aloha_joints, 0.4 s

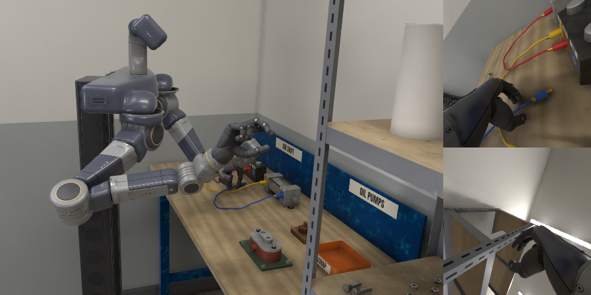R joints -64 -64 78 128 91 42 -82, 422 -418 467, 79 -59 19, 17 50 85, 26, tips 15 27 124, 24 68 125, 7 68 125, -10 40 66, -21 39 60. L joints -23 45 78 78 -81 -89 89, 377 435 17, 0 1 -100, 74 -67 0, 29, tips 15 -25 124, 24 -69 126, 6 -69 125, -10 -40 64, -22 -40 57. Torso joints 655. Base. Camera 310 -1461 745, 0 96 -28, 100 1 3
[-0.405, 0.791, 1.361, 1.356, -1.416, -1.545, 1.556, 0.30, 0.015, -0.025, 0.124, 0.024, -0.069, 0.126, 0.006, -0.069, 0.125, -0.010, -0.040, 0.064, -0.022, -0.040, 0.057, -1.116, -1.115, 1.353, 2.227, 1.594, 0.727, -1.422, 0.27, 0.015, 0.027, 0.124, 0.024, 0.068, 0.125, 0.007, 0.068, 0.125, -0.010, 0.040, 0.066, -0.021, 0.039, 0.060, 0.655, 0.000, 0.000, 0.000]

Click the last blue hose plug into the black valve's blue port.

[-0.409, 0.811, 1.380, 1.366, -1.439, -1.535, 1.544, 0.30, 0.015, -0.025, 0.124, 0.024, -0.068, 0.126, 0.006, -0.069, 0.125, -0.010, -0.040, 0.066, -0.021, -0.040, 0.059, -1.116, -1.116, 1.355, 2.227, 1.597, 0.726, -1.424, 0.27, 0.015, 0.027, 0.124, 0.024, 0.068, 0.125, 0.007, 0.067, 0.125, -0.010, 0.040, 0.066, -0.021, 0.039, 0.060, 0.654, 0.000, 0.000, 0.000]
